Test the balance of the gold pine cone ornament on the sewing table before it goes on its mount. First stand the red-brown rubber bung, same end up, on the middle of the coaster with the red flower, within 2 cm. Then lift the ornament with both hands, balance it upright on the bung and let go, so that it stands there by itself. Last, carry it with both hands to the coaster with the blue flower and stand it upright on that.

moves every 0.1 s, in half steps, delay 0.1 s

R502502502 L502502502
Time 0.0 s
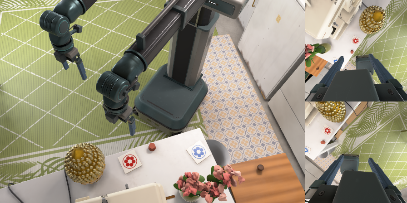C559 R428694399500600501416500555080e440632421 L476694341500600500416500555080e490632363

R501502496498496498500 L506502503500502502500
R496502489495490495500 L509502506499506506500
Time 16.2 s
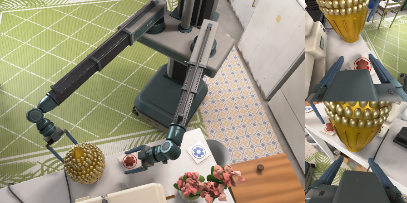C559 R413779343557564449434500425080e393739394 L469777331421561497496500600080e525739356

R521500485 L428504473500500500500
R520500491 L442512482499500494500
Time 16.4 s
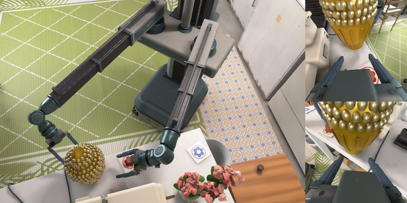C559 R416779340557564449434500425080e395739392 L460777327420560497496500600080e517739353

R515500495 L459514493499498492500
R511502498 L474514499499498494500
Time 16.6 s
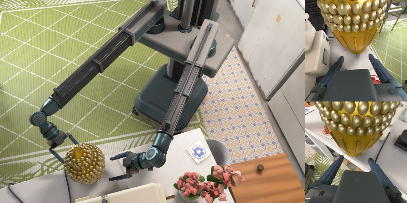C559 R418779340557564449434500425080e397739392 L454778326422562497496500600080e512739352

L487508502501500496500
hold
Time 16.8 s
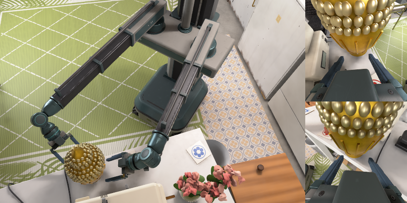C559 R418779339557564449434500425080e397739392 L452779326423564496495500600080e510739352

R502502500
hold
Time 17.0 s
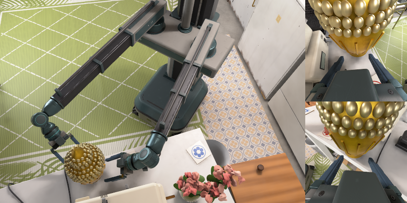C559 R418779339557564449434500425080e397739392 L452779326423564497496500600080e510739351

hold
L500502502
hold
R502502502
L500502502
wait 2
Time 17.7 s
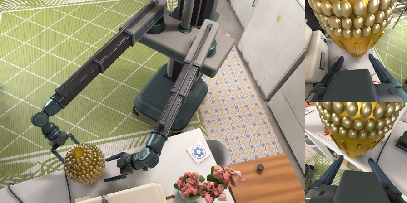C559 R419779339557564449434500425080e397739392 L452779326423564497496500600080e509739351

hold
R508502499 L493502503
R517502497 L485502505
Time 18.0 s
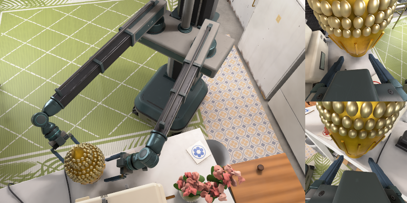C559 R419779339557564449434500425080e398739392 L451779326423564497495500600080e509739352

R521502494 L480502509
R521502494 L480502509
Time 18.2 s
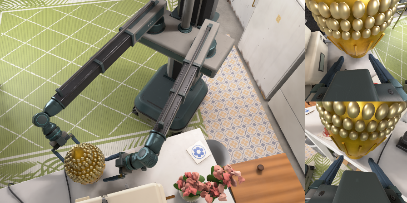C559 R420779339557564449434500425080e399739391 L450779326423564497496500600080e508739352

R519502493 L483502507
R517502495 L485502505
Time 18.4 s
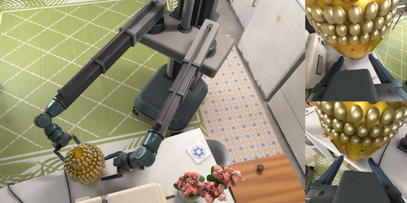C559 R423779338557564449434500425080e401739390 L447779327424564497496500600080e506739353

R515502497 L487502506
R519500495 L481500507
